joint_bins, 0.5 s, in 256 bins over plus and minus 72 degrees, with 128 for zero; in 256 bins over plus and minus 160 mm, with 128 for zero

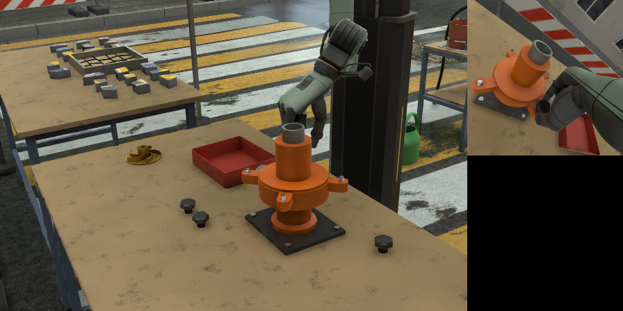R joints -34 7 111 -33 -98 52, 535 186 946, -1 0 -100, 88 -48 0, 18, tips 19 30 148, 20 83 150, 8 52 80, -13 48 72. Torso joints 734. Base. Camera 1483 853 1440, -66 -62 -41, -67 74 -5

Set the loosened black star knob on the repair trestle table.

148 119 139 173 153 54 8 128 128 128 128 128 128 128 129 126 128 128 127 128 128 128 128
